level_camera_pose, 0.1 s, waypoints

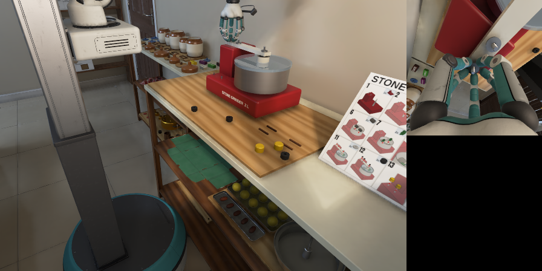R 132 247 1283, 0 100 0, -97 0 -24, 27, tips 0 -21 147, 20 -7 147, 13 17 147, -13 17 147, -21 -6 147. Base. Camera 1347, 0 53 85, 100 0 0
R533562571500600500403500476027t500500500i500500500m500500500r500500500l500500500 B500500500

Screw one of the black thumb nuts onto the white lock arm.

R533557571500600500403500476037t500493500i506498500m504505500r496505500l494498500 B500501500
